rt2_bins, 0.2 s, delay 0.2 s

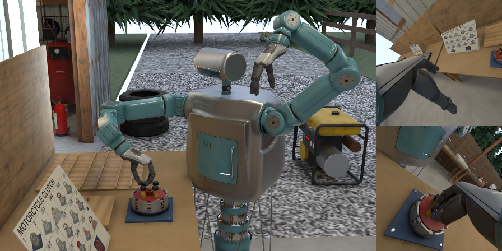R 458 -105 109, -4 8 -100, -49 87 9, 14, tips 14 30 124, 23 59 125, 6 59 125. L 325 306 496, 0 0 -100, -100 0 0, 96, tips 15 12 123, 21 -106 124, 4 -106 125. Base. Camera 1563 1001 776, -75 -60 -28, -63 78 0

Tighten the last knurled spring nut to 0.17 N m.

0 128 128 128 128 128 101 255 129 130 127 128 128 128 128 127 127 128 128 128 128 128 128 0 128 128 128 128 128 128 128 128 128 128 128 128
